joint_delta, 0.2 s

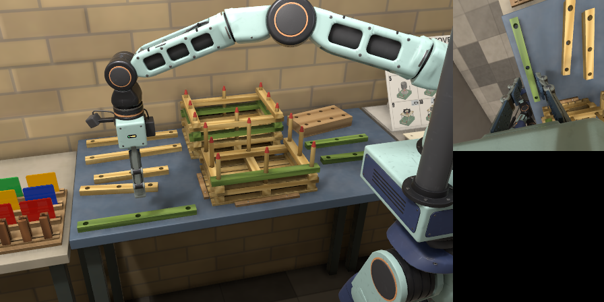R joints -61 70 22 45 -22 69 -13, 274 635 110, -1 -1 -100, 100 0 -1, 38. Torso joints 399. Base. Camera -641 627 726, 84 -19 -51, -22 -97 -1

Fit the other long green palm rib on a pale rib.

R488546495456496487496500
